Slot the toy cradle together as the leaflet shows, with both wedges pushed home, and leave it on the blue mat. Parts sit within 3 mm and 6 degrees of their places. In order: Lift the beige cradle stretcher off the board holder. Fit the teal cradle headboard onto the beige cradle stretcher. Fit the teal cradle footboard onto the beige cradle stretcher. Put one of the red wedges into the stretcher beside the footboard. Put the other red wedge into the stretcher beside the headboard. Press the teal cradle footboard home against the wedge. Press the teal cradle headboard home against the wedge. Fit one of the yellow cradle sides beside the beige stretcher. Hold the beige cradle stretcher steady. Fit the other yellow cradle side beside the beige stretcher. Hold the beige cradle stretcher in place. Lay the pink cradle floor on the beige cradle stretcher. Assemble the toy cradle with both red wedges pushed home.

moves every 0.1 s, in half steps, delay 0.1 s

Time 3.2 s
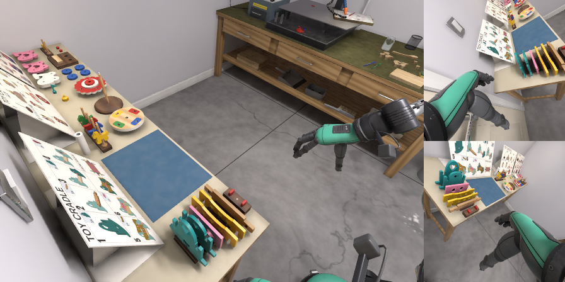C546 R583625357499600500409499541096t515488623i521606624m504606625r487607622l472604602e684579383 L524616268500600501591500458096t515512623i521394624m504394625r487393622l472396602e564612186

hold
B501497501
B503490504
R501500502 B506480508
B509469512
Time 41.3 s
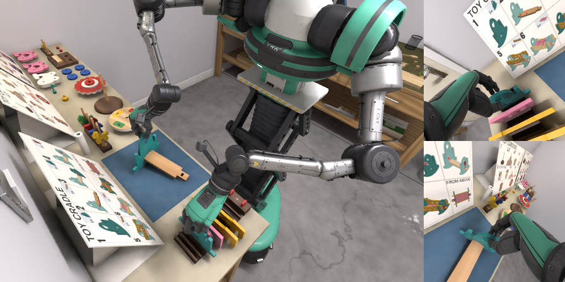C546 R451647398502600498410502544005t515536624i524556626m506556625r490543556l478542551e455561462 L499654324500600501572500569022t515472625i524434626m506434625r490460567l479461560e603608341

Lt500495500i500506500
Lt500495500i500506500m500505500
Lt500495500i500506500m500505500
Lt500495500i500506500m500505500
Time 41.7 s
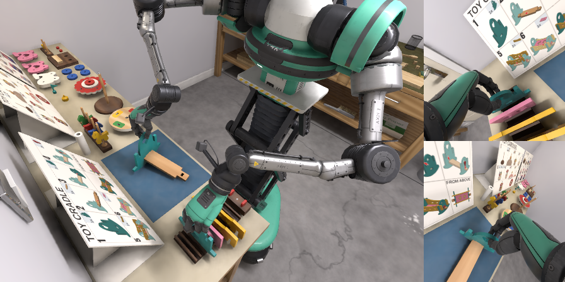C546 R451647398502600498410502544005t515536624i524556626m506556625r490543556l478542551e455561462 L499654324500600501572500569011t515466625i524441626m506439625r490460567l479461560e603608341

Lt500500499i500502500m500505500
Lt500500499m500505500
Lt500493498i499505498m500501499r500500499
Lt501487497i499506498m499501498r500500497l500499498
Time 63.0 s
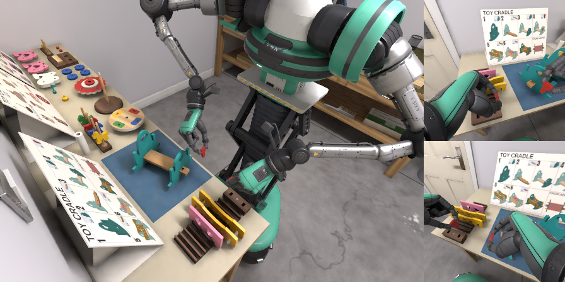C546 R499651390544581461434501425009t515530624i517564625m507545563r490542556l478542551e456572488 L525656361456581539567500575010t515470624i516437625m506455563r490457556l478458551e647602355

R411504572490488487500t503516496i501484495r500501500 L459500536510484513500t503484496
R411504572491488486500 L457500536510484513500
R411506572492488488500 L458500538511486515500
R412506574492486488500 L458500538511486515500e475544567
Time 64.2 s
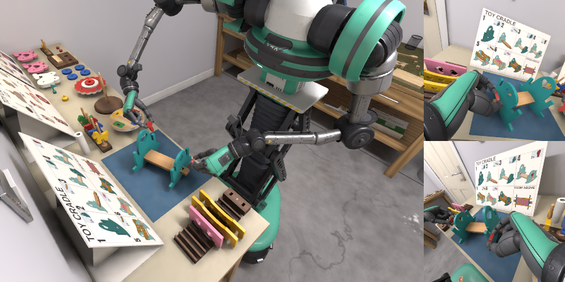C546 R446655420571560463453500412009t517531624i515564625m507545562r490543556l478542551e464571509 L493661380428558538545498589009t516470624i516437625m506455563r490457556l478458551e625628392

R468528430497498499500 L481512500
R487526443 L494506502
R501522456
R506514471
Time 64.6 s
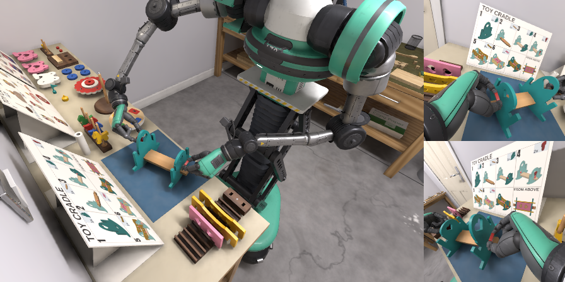C546 R441661407572558463455500411009t516531624i515564625m507545562r490543556l478542551e460580493 L489663380428558538545498589009t516470624i516437625m506455563r490457556l478458551e620629393

R505510484
hold
R501502497
hold
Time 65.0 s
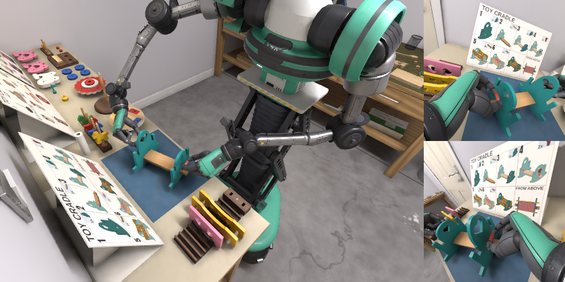C546 R442662403572559463455500411009t516531624i515564625m507545562r490543556l478542551e460582490 L489663380428558538545498589009t516470624i516437625m506455563r490457556l478458551e620629393

hold
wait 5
R501500497t499515495i503483494 L498502501
R501502496500498500500 L497504503
R502506493 L497506503498500501500
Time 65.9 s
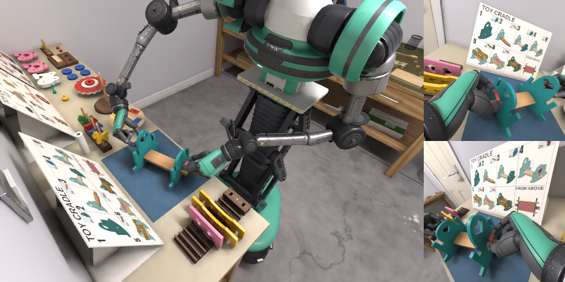C546 R442662403572559463455499411009t515530624i515564625m507545562r490543556l478542551e460582490 L489663380428558538545498589009t516470624i516437625m506455563r490457556l478458551e620629393

R502508493 L497508503
R501508496 L499508503
R499506498501500502500t503516495 L501506502499498498500
R498502501502500508500 L502504499498498492500
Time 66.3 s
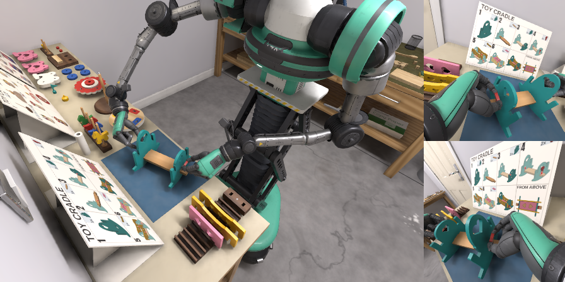C546 R442664402572559464456500410009t514530624i515563625m507545562r490543556l478542551e460583488 L488665381428559537545499589009t516470624i516437625m506455563r490457556l478458551e619630394

R500498500506500513500 L500500500494500487500e492500488
R506496498508500520500 L495496504490500480500t501484495e483502472
R509496495512500526500 L491494505486500475500e472502465
R511496495515500527500 L489496505485500473500e463504463
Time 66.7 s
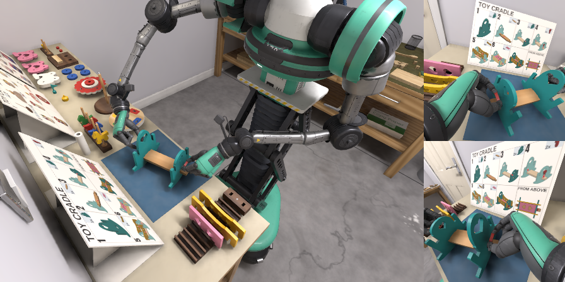C546 R442664402565568466456499410009t515530624i515563625m507545562r490543556l478542551e459581490 L488665381435568533545499589009t516470624i516437625m506455563r490457556l478458551e617630392

R512496492515500529500 L487496506484500469500e453502462
R514498491518498532500 L485500507484500467500e444500463
R513500494516498533500 L485500507484500467500e442498474
R512502492516500531500 L489504505484500469500e445498490
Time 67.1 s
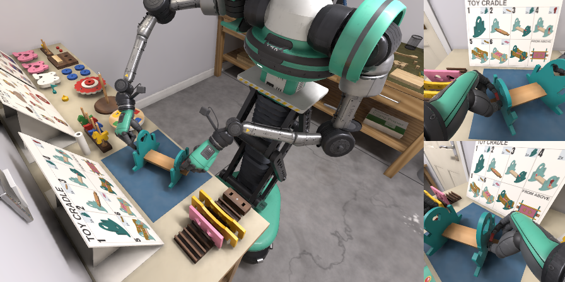C546 R444664401549584476456500410009t515530624i515563625m507545562r490543556l478542551e458574494 L486666382451583525544499590009t516470624i516437625m506455563r490457556l478458551e608630385

R509506495512500524500 L491506505488500476500
R505506496507500515500 L495508504493500485500
R503512501503500503500 L498510501
R500514500499500496500 L502512499503500503500
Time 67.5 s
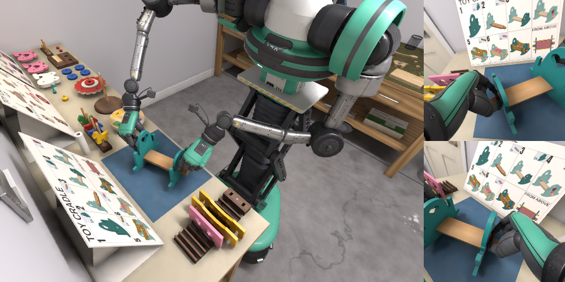C546 R445666400536591481456499410009t515530624i515563625m507545562r490543556l478542551e456567492 L485667383463591519544499590009t516470624i516437625m506455563r490457556l478458551e599630384

R498514501495500491500i502485495 L504512499505500509500
R499512503495500491500 L504512499505500509500
R497510503496500493500 L502512499504500507500
R498508501 L499510498
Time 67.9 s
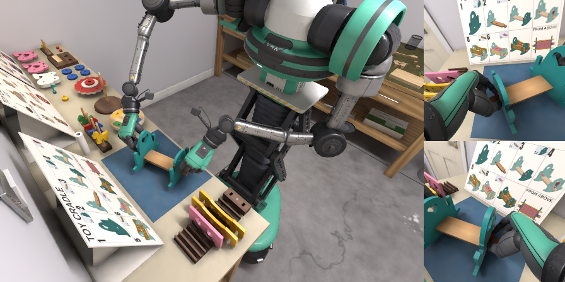C546 R445669400541589479456499410009t515530624i515563625m507545562r490543556l478542551e457572492 L485670383459589521544499590009t516470624i516437625m506455563r490457556l478458551e601630384

R500506500499500498500 L499508498501500504500
L502504499
R500500500500500500500 L500500500500500500500
L500500500499500498500
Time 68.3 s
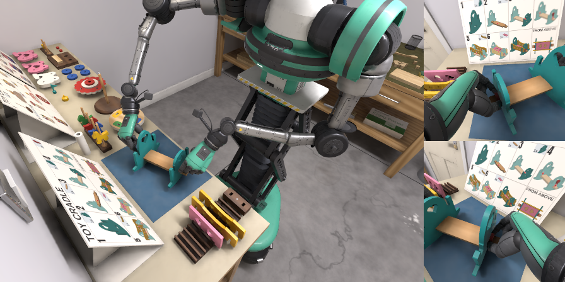C546 R445669400542588478456499410009t515530624i515563625m507545562r490543556l478542551e458573492 L485670382457587522544499590009t516470624i516437625m506455563r490457556l478458551e603630384

L498500501
L500500500
hold
hold
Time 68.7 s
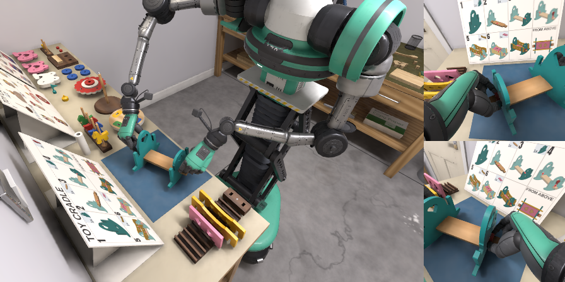C546 R445669400542588478456499410009t515530624i515563625m507545562r490543556l478542551e458573492 L485670382458588522545499590009t516470624i516437625m506455563r490457556l478458551e602630384

Rt501515496i502486496 Lt501486496i501514496
Rt500507498i501494498 Lt500494498i500507498
Rt500499500i500501500 Lt500501500i501500500
Li501499500
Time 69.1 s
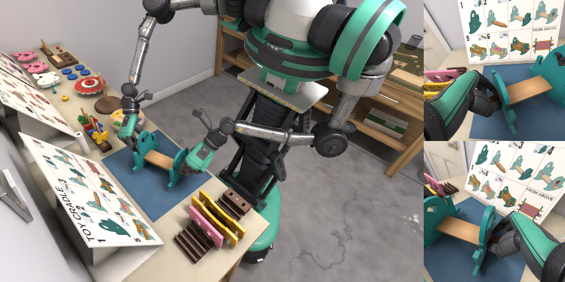C546 R445669400542588478456499410010t515530624i515564625m507545562r490543556l478542551e458573492 L485670382458588522545499590010t516471624i515436625m506455563r490457556l478458551e602630384

Rt500498500i500501500 Lt500501500i500498500
Rt500498500i500502500 Lt500502500i500498500
Rt500496500i500504500 Lt500503500i500497500
Rt500495500i500505500m500499505r500498503l500498504 Lt500503500m500500501
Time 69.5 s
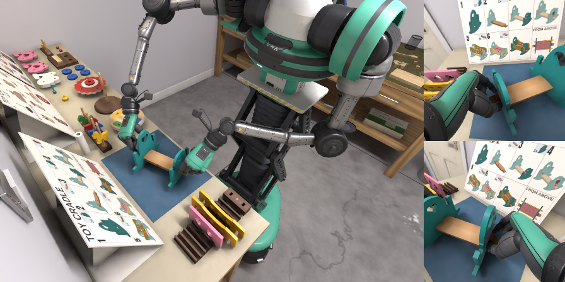C546 R445670400542588478456499410014t515527624i515567625m507545562r490543556l478542551e458573492 L485671382458588522544499590014t516473624i516433625m506455563r490457556l478458551e602630384

Rm500499506r500498506l500499503 Lm500501505r500501502l500500503
Ri500502500m500500507r500498506l501498506 Li499499500m500501506r500502506l501502505
Rt500499500m500500506r500500502l501499504 Lt499501500i499499500m500500506r500502504l501503504
R498500501i500501500m500500505r500500502l500500503 L502496499m500500506r500502506l501502504
